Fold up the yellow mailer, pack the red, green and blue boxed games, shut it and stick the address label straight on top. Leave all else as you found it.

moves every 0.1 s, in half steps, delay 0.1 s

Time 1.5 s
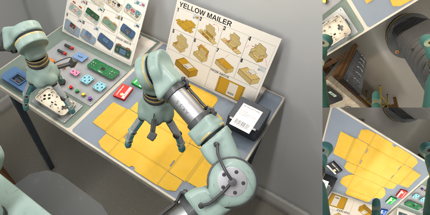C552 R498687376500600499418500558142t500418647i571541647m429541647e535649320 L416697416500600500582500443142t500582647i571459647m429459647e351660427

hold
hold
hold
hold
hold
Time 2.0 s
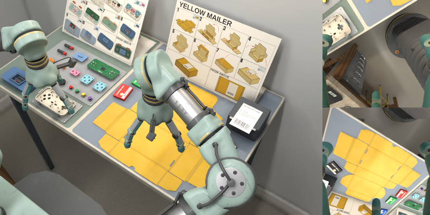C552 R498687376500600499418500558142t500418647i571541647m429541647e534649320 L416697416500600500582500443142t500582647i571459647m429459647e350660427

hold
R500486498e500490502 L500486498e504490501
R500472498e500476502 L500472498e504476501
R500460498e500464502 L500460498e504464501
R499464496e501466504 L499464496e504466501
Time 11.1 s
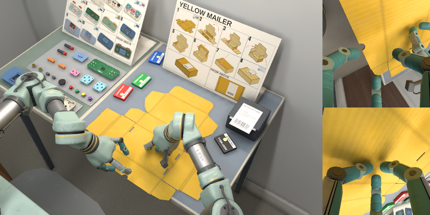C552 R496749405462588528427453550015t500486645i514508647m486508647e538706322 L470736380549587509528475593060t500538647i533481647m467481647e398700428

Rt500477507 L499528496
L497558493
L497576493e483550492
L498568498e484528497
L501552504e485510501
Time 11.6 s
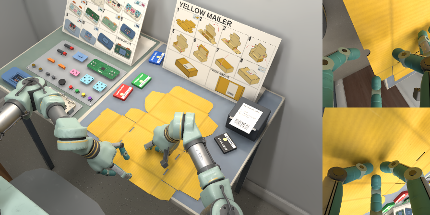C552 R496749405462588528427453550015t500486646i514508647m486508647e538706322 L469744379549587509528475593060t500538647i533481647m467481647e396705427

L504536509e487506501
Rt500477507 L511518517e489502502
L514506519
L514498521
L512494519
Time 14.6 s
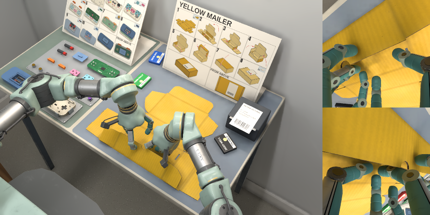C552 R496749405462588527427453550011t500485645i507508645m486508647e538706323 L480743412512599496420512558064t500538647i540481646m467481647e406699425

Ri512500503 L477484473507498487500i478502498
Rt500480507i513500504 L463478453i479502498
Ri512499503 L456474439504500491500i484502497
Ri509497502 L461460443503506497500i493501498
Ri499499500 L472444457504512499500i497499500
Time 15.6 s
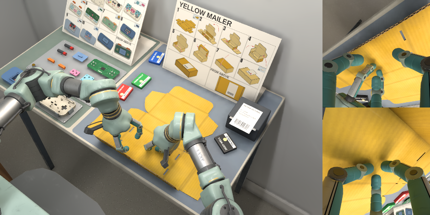C552 R496749405462588527427453550015t500487645i515508647m486508647e538706322 L472732400519598499424515563055t500538647i523480646m467481647e400695428

Ri499500500
hold
L473492494493498496500t500507500i507496500m493496500
Rt500478507 L428482484478496487500t500511500i510494500m490494500
L390478478465494480500
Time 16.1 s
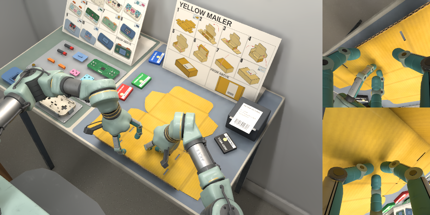C552 R496749405462588527427453550014t500487645i514508647m486508647e538706322 L471732400519598498424516562062t500539647i534481647m466481647e399695428

L379482480462494477500
L408506492469496481500
L455542509
Rt500478507 L495566522493502496500
L518568530496506499500
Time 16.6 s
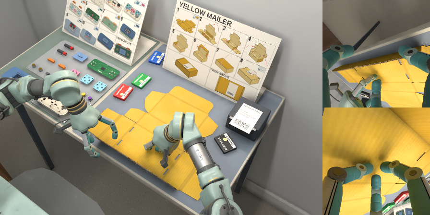C552 R496749405462588528427453550015t500486645i514508647m486508647e538706322 L451732397533592478425540553082t500549647i542476647m458476647e373709429

L523548536497516497500
L523522538495532495500
L519498533493550492500
L517482526491562492500
L515478516491568492500
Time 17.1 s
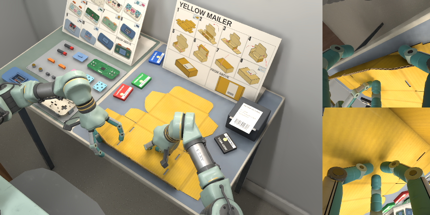C552 R496749405462588527427453550015t500486645i514508647m486508647e538706322 L455741404531590468437544564082t500549647i542476647m458476647e372713428

L512474509491570494500
L508478502495572497500
L504482499498572498500
L503488495504572499500
L501490494506572499500
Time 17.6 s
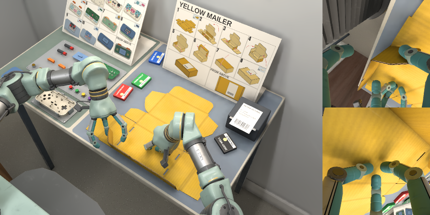C552 R496749405462588527427453550015t500486645i514508647m486508647e538705322 L457736405512586451479550584082t500549647i542476647m458476647e382702430

L501492494506572501500
L501494496504572501500t500500499
L500498498504572499500
L498500498505574497500
L497504495516560493500t500499500
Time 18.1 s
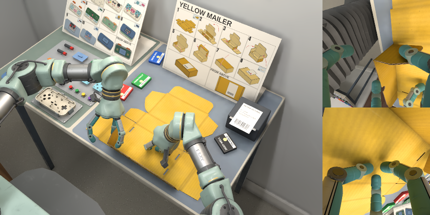C552 R496749405462588527427453550015t500486645i514508647m486508647e538706322 L456735404485588455527547584082t500549646i542476647m458476647e395688430

L494512489534536483500e502492500
L493520486549514472500
Rt500478507 L493524484555504463500
L497518487544500469500
L498510491525500481500
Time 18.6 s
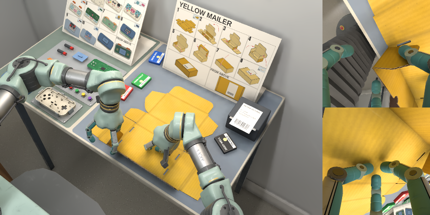C552 R496749405462588527427453550015t500486645i514508647m486508647e538706322 L455739403488598485554519582082t500549646i542476647m458476647e395686431

Lt500500501
hold
L500498500500500500500
Lt500501500
L502500502t500495500i496502500m504502500
L502502509502500498500
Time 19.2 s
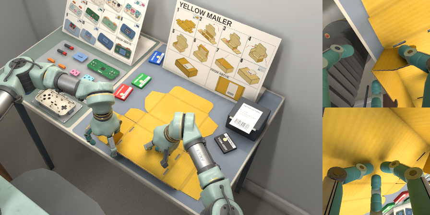C552 R496749405462588527427453550015t500486645i514508647m486508647e538706322 L455740403497600496555505583081t500549647i542476647m458476647e393687431

L504504511t500495500i496502500m504502500
L504502509502500498500t500495500i496503500m504503500
L505500507t500494500i496503500m504503500
L505498505i496503500m504503500
L505498505t500494500i495502500m505503500
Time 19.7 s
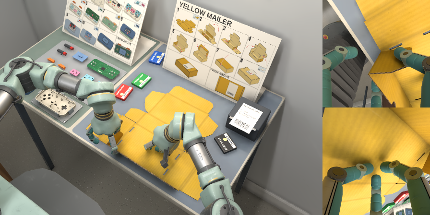C552 R496749405462588527427453550015t500486645i514508647m486508647e538706322 L456741405498600497555504583067t500540647i536479647m463478647e393687431

L507498504t500494500i495502500
L508500502t500494500i495502500m505503500
L511500498t500494500i495503500m505504500
L511500496t500493500i495503500
L514498493t500493499i495503500m505505499
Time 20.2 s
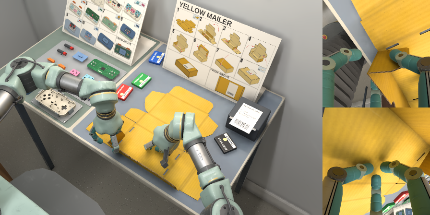C552 R496749405462588527427453550015t500486645i514508647m486508647e538706322 L458741405498600497555504583053t500533647i530483647m469480647e394687431

L514498491t500493499i495503500m505505499
L515498489t500493500i495503500
L517498489t500494500i495503500m503505500
L517498489t500494499i495503500m503505500
L517498489t500499499i495503500m503505500
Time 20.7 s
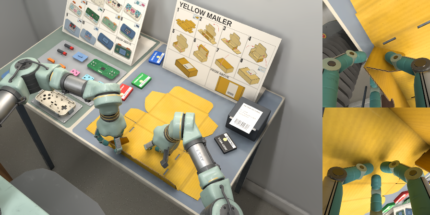C552 R496749405462588527427453550015t500486645i514508647m486508647e538706322 L461741403497600497555504583037t500524648i522487647m476483647e397687430

L515498489t500501499i499501500m503505500
L515498489m503504500
L512498490m503504500
L510498492m503504500
L507498495m503504500
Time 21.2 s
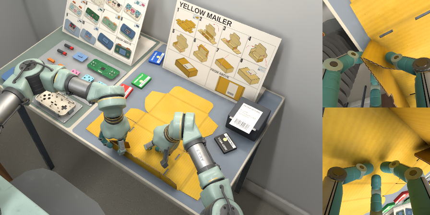C552 R496749405462588527427453550015t500486645i514508647m486508647e538706322 L464741401498600497555504583032t500525647i521488647m482487647e401687429

L507498495m503504500
Lm503504500
L505498497m503505500
Lm503505500
Lm504505500
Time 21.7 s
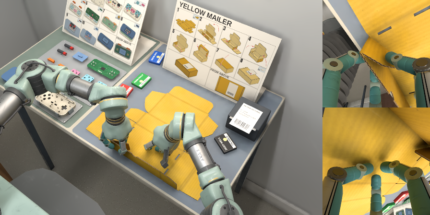C552 R496749405462588527427453550015t500486645i514508647m486508647e538706322 L466741400498600497555504583028t500525647i521488647m487490647e403687428

Lm504505500
Lm505505499
Lm506506499
Lm506506499
Li499501499m504505498
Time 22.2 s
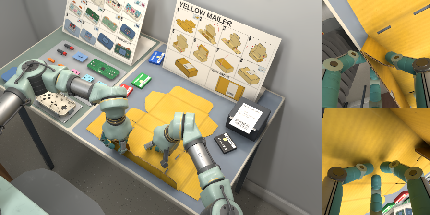C552 R496749405462588528427453550015t500486645i514508647m486508647e538706322 L466741400498600497555504583025t500526647i521488647m491492648e403687428

Lt500493498i490505496m509508493
Lt500486495i483510492m517512487
Lt500482492i479512488m521515483
Li486508491m516512486
Lt500488495i487506493m516511488
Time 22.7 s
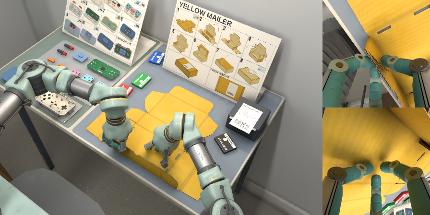C552 R496749405462588527427453550015t500486645i514508647m486508647e538706322 L466741400498600497555504583004t500517644i510496642m499497643e403687428

Lt500489495
Lt500491496i490504495m512509491
L498498502t500500499i500499500m498501498
L495498503t500510502i512492503m481491502
L490498506t500513502i516490504m475488502
L488498508t500513503m474488503
L483500511t500509501m480491501
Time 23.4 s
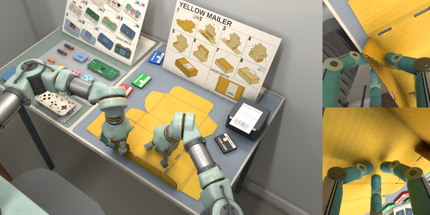C552 R496749405462588527427453550015t500486645i514508647m486508647e538706322 L465741400498600497555503583032t500527646i521488645m482488645e402687428

L479500514t500506501m487495501
Rt500477507 L474500517t500502500m497499500
L471498518t500493498i493504498m508505498
L471498522t500480493i479512490m524514491
L471492522t500470487i467519480m536521481
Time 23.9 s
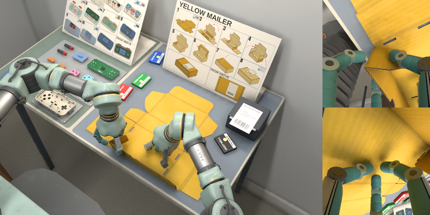C552 R496749405462588527427453550015t500486645i514508647m486508647e538706322 L460741404498600497555503583043t500530646i523487645m471483646e397687430

L473482521t500474488i472516481m533519480
L477462520t500491496i492505495m515510492
L484440519t500504502i504497504m501501501
L491438525494484501500t500520508i522486511m481489510
L497452532485452501500t500518507
